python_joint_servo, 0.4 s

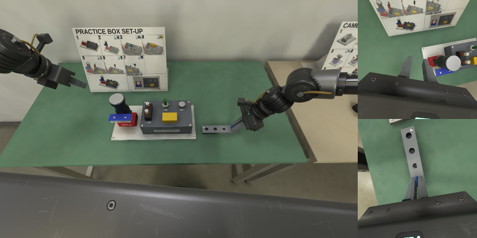R joints 92 44 -123 110 -39 4 -123, 458 -217 37, -4 40 -91, 100 10 0, 6. L joints 109 73 -99 127 -72 -7 -54, 482 401 229, 43 -13 -89, -30 -95 0, 27. Torso joints 761. Head 5 58. Camera 119 6 621, 52 4 -85, 8 -100 0
right.servo_j([1.609, 0.762, -2.147, 1.915, -0.689, 0.077, -2.145])
right.gripper.move(0.006)
left.servo_j([1.899, 1.275, -1.735, 2.216, -1.257, -0.114, -0.940])
left.gripper.move(0.027)
torso.move(0.761)
head.move(0.080, 1.018)

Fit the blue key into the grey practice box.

right.servo_j([1.697, 0.751, -2.102, 1.975, -0.757, 0.113, -2.051])
right.gripper.move(0.000)
left.servo_j([1.898, 1.276, -1.735, 2.214, -1.255, -0.114, -0.944])
